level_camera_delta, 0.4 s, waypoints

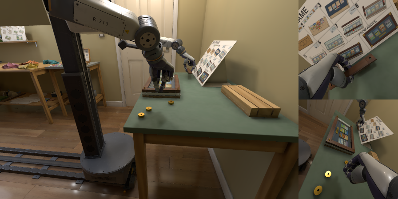R 30 175 508, 0 100 0, 49 0 87, 0, tips 14 44 122, 24 51 125, 4 51 126, -10 42 61, -22 40 55. L 313 225 1088, 0 100 1, -99 0 16, 20, tips 15 -29 124, 23 -64 125, 6 -64 125, -10 -40 62, -21 -40 56. Base. Camera 1078, -1 40 92, 100 3 0

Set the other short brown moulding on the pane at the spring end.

R500500500t500500500i499498500m501499499r499500500l500500500 L456463483500538501485t501485496i499507498m500507497r500499496l500500497
